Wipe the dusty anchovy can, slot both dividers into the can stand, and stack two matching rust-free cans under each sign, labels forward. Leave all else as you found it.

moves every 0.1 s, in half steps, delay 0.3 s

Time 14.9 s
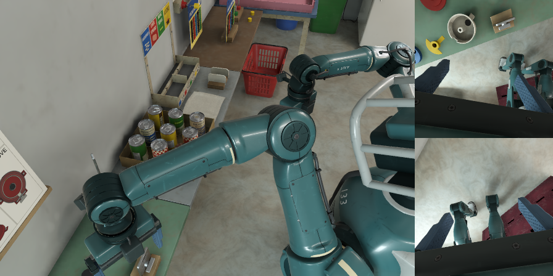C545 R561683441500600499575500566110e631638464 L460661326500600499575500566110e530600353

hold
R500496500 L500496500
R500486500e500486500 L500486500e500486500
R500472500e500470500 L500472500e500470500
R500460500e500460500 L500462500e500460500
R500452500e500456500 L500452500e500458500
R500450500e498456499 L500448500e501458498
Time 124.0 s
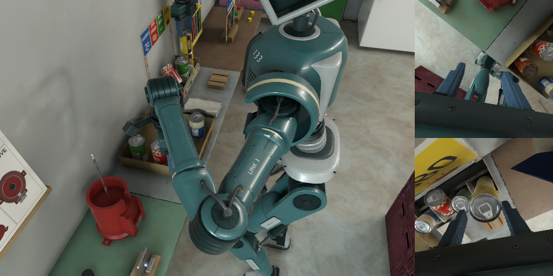C545 R473671576500600500553500585059e545631583 L474664395500600500484500599061e502628327

R469518390500484500503
R468522384500484500500
R468522384500484500500
R468522384500482500500
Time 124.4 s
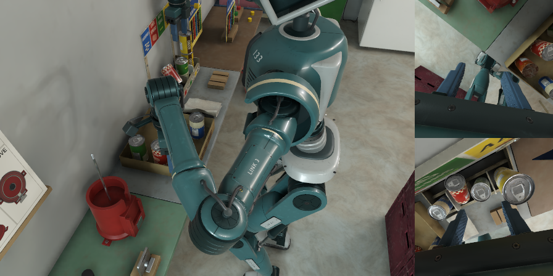C545 R468671557500600500544500590060e535632580 L474664395500600500484500599061e502628327

R469520387498484499500e430506456
R468522384497484500500e430502450
R467520386499484502503e429506442 Le498500499
R467520386500484500500
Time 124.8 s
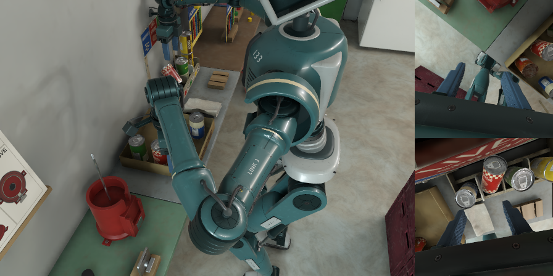C545 R461675531500600501532500595062e519634571 L474664395500600500484500599061e502628327

R470520385500484500500
R471522387500484500500
R469520387499484502500
R467522386499484502500
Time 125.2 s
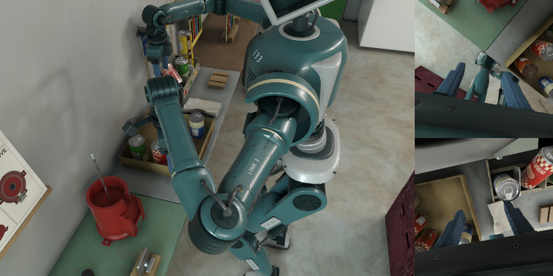C545 R453680506500600500521500598065e503635556 L474664395500600500484500599061e502628327

R467522386499484502503
R469520387499484502500
R470520388500484500500
R471518397500484500500
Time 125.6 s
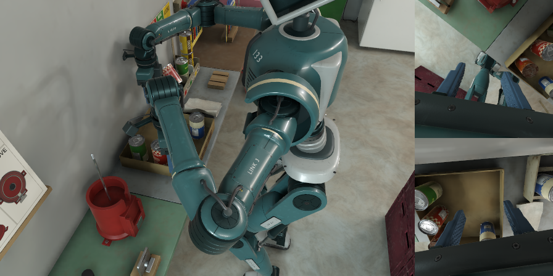C545 R446685480500600500509500600065e492637535 L474664395500600500484500599061e502628327

R474516409500486503500
R480512434500490503500
R486506459499494502500
R492502481
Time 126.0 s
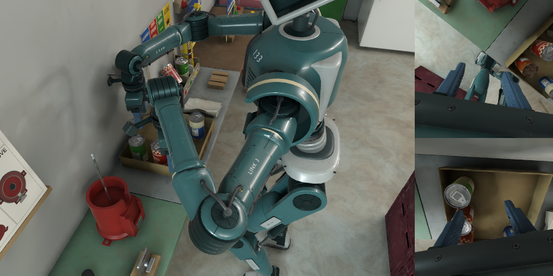C545 R440689457501600500496500600068e487637512 L474664395500600500484500599061e502628327

hold
hold
hold
hold
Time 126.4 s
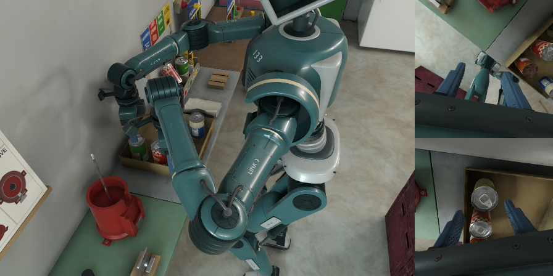C545 R438691448500600500493500600068e487637505 L474664395500600500484500599061e502628327

hold
R499502502
hold
hold
hold
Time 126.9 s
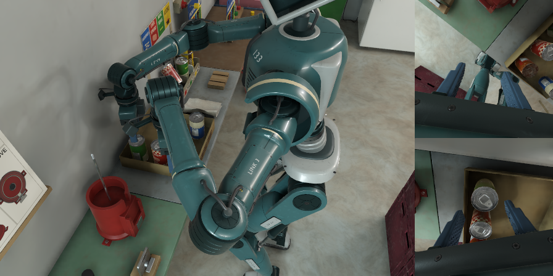C545 R438691449500600500493500600068e487637505 L474664395500600500484500599061e502628327

R499512502
R496528502
R496542502
R497548500
R500544500
